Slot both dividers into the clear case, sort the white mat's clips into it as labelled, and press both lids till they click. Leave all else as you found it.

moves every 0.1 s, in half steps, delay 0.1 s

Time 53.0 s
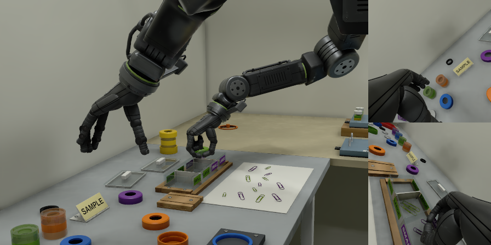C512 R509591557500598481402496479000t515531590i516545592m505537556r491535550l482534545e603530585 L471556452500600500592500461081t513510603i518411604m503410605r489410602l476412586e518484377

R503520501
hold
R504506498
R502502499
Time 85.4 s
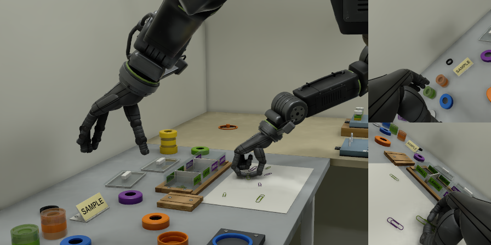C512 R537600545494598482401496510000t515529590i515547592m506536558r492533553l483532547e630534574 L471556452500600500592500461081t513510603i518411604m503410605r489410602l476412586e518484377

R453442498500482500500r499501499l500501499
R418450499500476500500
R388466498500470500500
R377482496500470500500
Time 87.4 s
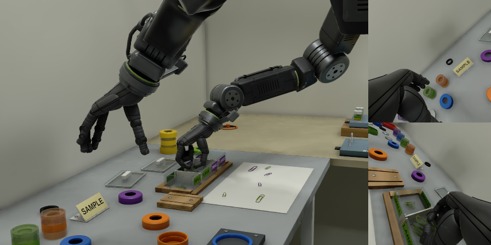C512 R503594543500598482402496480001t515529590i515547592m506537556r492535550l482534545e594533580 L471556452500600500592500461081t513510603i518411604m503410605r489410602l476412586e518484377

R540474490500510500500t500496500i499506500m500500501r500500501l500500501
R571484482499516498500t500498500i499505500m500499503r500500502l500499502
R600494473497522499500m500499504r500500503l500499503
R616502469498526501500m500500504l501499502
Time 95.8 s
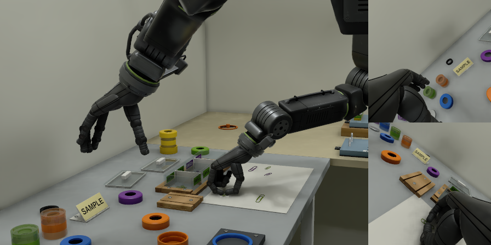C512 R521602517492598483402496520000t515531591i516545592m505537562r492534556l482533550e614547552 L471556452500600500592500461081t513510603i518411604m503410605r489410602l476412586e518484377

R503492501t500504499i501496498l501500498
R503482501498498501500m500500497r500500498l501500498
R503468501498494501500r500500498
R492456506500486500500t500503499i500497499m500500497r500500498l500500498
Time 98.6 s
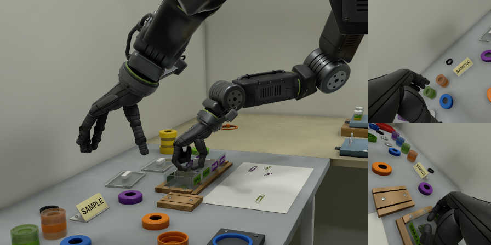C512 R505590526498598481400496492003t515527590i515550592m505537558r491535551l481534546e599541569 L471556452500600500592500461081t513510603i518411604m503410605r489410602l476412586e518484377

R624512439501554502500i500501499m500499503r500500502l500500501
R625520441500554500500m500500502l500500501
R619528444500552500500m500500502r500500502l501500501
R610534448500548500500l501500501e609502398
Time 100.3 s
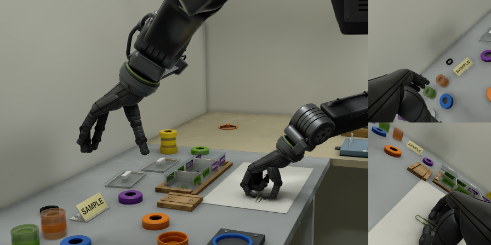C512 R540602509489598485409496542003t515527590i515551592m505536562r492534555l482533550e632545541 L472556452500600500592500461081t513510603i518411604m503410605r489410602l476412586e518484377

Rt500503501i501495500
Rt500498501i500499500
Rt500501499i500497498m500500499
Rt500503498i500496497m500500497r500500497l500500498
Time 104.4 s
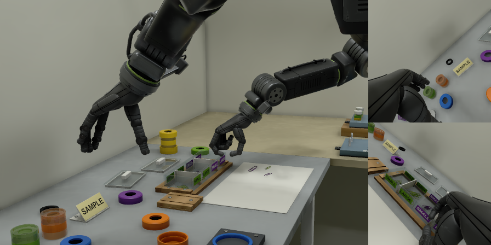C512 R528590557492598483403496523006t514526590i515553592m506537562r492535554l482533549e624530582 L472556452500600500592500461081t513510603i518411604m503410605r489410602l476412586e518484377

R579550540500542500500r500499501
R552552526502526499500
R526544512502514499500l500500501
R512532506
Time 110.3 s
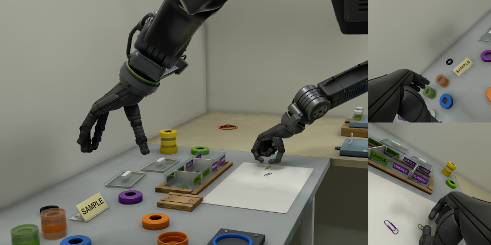C512 R553600566485598488421496561006t514526590i515553592m506537562r492534555l482533550e646527572 L472556452500600500592500461081t513510603i518411604m503410605r489410602l476412586e518484377

R502512499
R502508499m499500501
R502504499
hold
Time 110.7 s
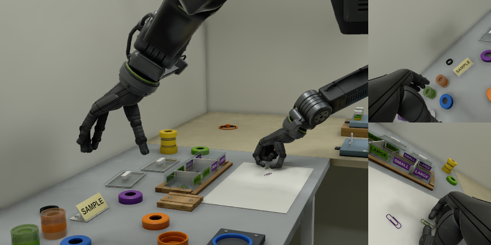C512 R554602566485598488421496561005t514527590i515553592m505537562r492534555l482533550e645527572 L471556452500600500592500461081t513510603i518411604m503410605r489410602l476412586e518484377

hold
Rt500501501i500497500
Rt500503501i500495500
hold
Rt500503501i500495500
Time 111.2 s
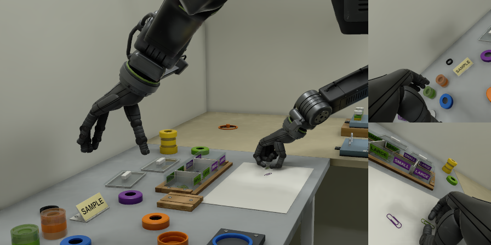C512 R554602566485598488421496561002t514528590i515550592m505536562r492534555l482533550e645527572 L472556452500600500592500461081t513510603i518411604m503410605r489410602l476412586e518484377

Rt500502501i501495500
Rt500502501i501495500
Rt500503500i501495499
Rt500500499i500498498
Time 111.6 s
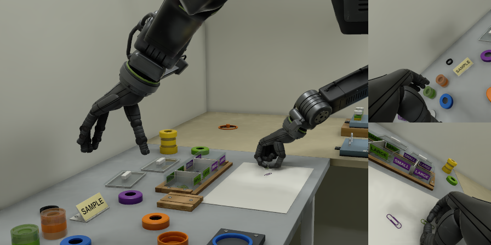C512 R554602566485598488421496561000t515531591i516545592m505536562r492534555l482533550e645527572 L472556452500600500592500461081t513510603i518411604m503410605r489410602l476412586e518484377

Rt501504498i501495497m501500498r500500498l500500498
Rm501500497l501500498
Rr500500497
R502496499t500504499m500500497l501500498
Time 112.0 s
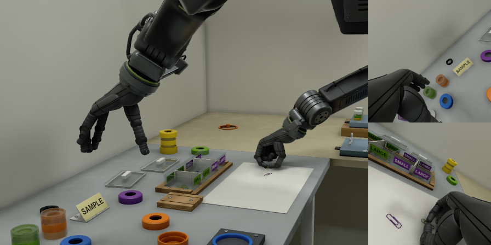C512 R554602566485598488421496561000t515530590i516545592m506536560r492534553l483533548e645527571 L472556452500600500592500461081t513510603i518411604m503410605r489410602l476412586e518484377

R502488499
R502472499500496500500m500500497r500500498l500500498
R496456497500490500500t500503499i500497499r500500498
R477446480500478500500t500502499r500501498l500501499
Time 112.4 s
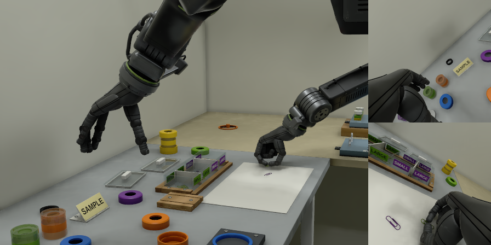C512 R554598566486598488420496560000t515530590i516545592m506537557r492533551l482533546e646525574 L471556452500600500592500461081t513510603i518411604m503410605r489410602l476412586e518484377

R454444460500468500500
R428458437500460500500r500501500
R410472423498456501500i500498498m500500501
R399488413498454501500
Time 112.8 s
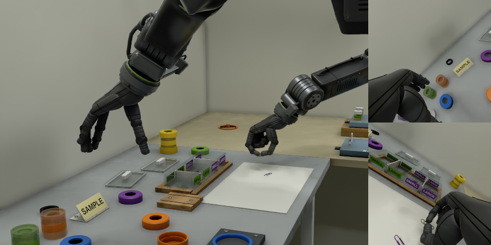C512 R543591558489598485410496543000t514530591i516545592m506536556r492534550l482534545e638527579 L472556452500600500592500461081t513510603i518411604m503410605r489410602l476412586e518484377

R396494410498452501500t500503498i500497498
R395498408500452500500t501504498m500501499
R394498411500450500500t501505498i501496498r500501499e373532498
R391498414498450501500m500501498l500501499e366524497
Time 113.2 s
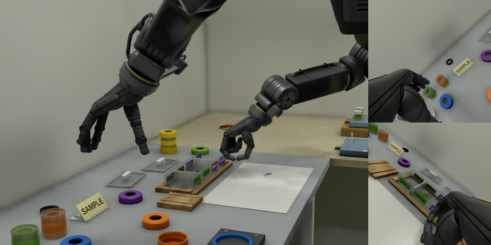C512 R526591543493598483401496517000t515530590i516545592m506537556r492535550l482534545e619534578 L471556452500600500592500461081t513510603i518411604m503410605r489410602l476412586e518484377

R388498422498452501500i501495497r499501498e362512494
R387498438498454501500
R390498459498458501500m500500499l500500499
R406498478498468501500
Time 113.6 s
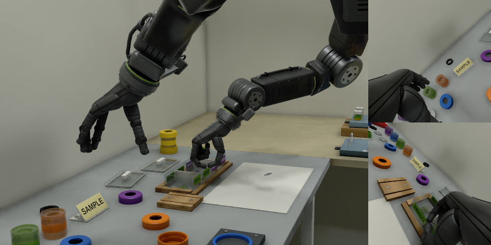C512 R510591532498598482400497493000t515531590i516545592m506538555r491536549l482535544e602536578 L471556452500600500592500461081t513510603i518411604m503410605r489410602l476412586e518484377

R428498492499478503500
R457504498501488502500
R480512500
R496518500t500503499i501496498
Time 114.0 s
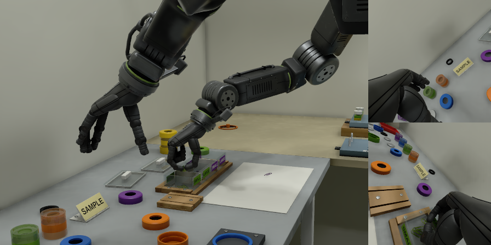C512 R498591530500598481402496480000t515531590i516545592m506538554r491535548l482535544e587533577 L471556452500600500592500461081t513510603i518411604m503410605r489410602l476412586e518484377

R500520500t500502499i501497498m500499501r500500501l500500501
R503514501m500499502
Rr500499502l501499502
hold
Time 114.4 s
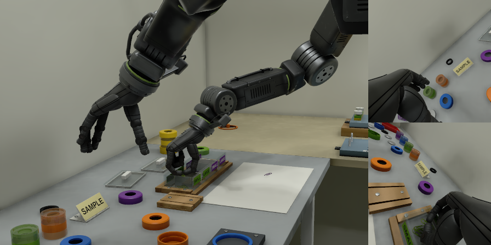C512 R497594530500598482402496479000t514530590i516545592m506537556r491535549l482535545e585534575 L471556452500600500592500461081t513510603i518411604m503410605r489410602l476412586e518484377

hold
hold
R503498501t500501499i500499499
R503494501t500501500i500499500
R508482503498504501500t500499500i500501500
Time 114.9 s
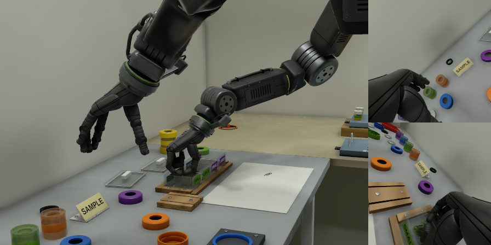C512 R497594530500598482402496480000t514530590i516545592m506537556r491534551l482534546e586534575 L471556452500600500592500461081t513510603i518411604m503410605r489410602l476412586e518484377

R517470508498512501500t500498500i500502500
R546474518500526500500t500497500i500503500
R578484529500542500500t500495500i499507500m500500502r500500501l500500501
R606494543499556498500t500498500m500500504r500500502l500499502
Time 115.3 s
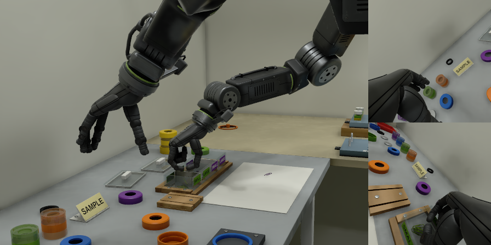C512 R500591531499598481401496485001t514528590i516547592m506537556r491534551l482534546e589534576 L471556452500600500592500461081t513510603i518411604m503410605r489410602l476412586e518484377

R623498550500564500500m500500505l500499503
R629502554500570500500r500500502
R631508553500572500500r500500502
R631516553502572499500l500500501e636496460
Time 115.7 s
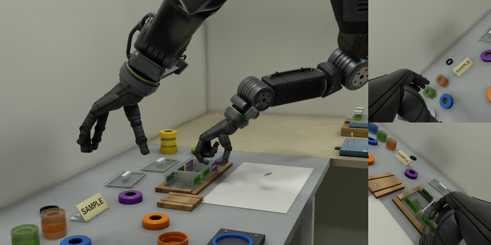C512 R518590539493598482402496519005t514526590i515552592m506536561r491534553l482533549e612537575 L472556452500600500592500461081t513510603i518411604m503410605r489410602l476412586e518484377

R630522551502570499500m499500501r500500502
R625528549502568499500
R614532545502562499500l501500501
R590538535502548499500
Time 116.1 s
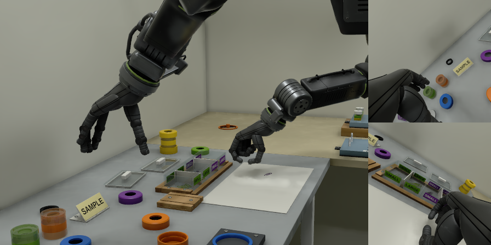C512 R539593548487598486418497557005t514526590i515553592m505536562r491534555l482532550e634536568 L471556452500600500592500461081t513510603i518411604m503410605r489410602l476412586e518484377

R562542524502532499500r500499500
R535536512
R516528506
R505518502
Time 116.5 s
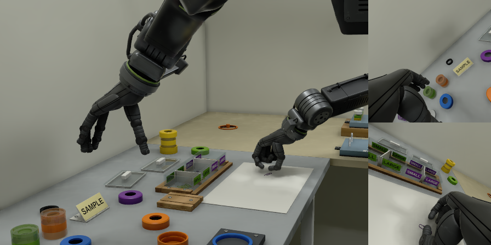C512 R551599553484598490432497573005t514526590i515553592m505536562r491534555l482532550e644535561 L472556452500600500592500461081t513510603i518411604m503410605r489410602l476412586e518484377

R503514501
hold
hold
hold
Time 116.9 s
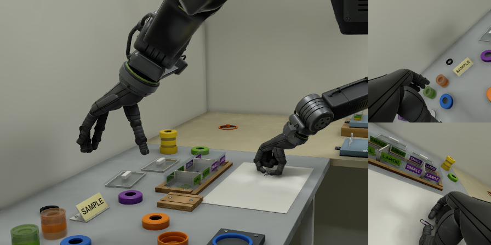C512 R551602553484598490433496574005t514527590i515553592m505536562r491533555l482532550e644535560 L471556452500600500592500461081t513510603i518411604m503410605r489410602l476412586e518484377

R502502499
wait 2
Rt500504501i500495500
hold
Ri500495500
Ri501495500
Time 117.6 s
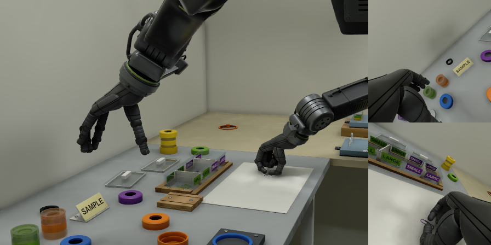C512 R552602553484598490433496574000t515530590i515548592m505536562r491533555l482532550e644535560 L472556452500600500592500461081t513510603i518411604m503410605r489410602l476412586e518484377

Rt500502500i501495499
Rt500503500i501495499
Rt500500499i500498498
Rt501504498i501495497m500500498r500500498l500500498
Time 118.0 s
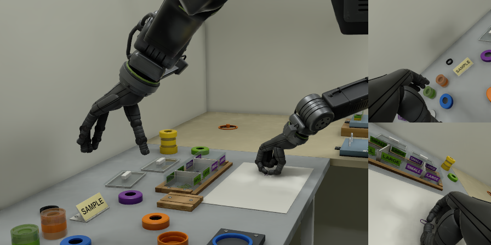C512 R552602553484598490433496574000t515531590i516546592m505536562r491533555l482532550e644535560 L472556452500600500592500461081t513510603i518411604m503410605r489410602l476412586e518484377

R502500499m501500497
R502494499r500500497l501500498
R500480500500496500500t500503499m500500497l501500498e500490520
R501464502500488500500e502480537
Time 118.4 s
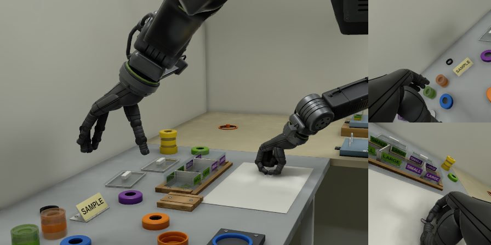C512 R552602553484598490433497574000t515531590i516545592m506536559r492533553l482532548e644535560 L471556452500600500592500461081t513510603i518411604m503410605r489410602l476412586e518484377

R484450503500472500500m500500497r500500498l500500498
R457444507498452501500t500502499i500497499r500500498
R423452510498436501500r500501498l500501499
R400466512498426501500
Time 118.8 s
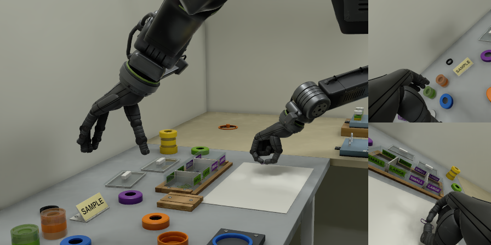C512 R547594553486598488421497561000t515531590i516545592m505536556r492533551l482533546e642532568 L472556452500600500592500461081t513510603i518411604m503410605r489410602l476412586e518484377

R385482514498422501500
R379492515498420501500r500501500
R380496517498420501500t500503499i500497498
R383496515499424503500t500504498i500496497l500501499
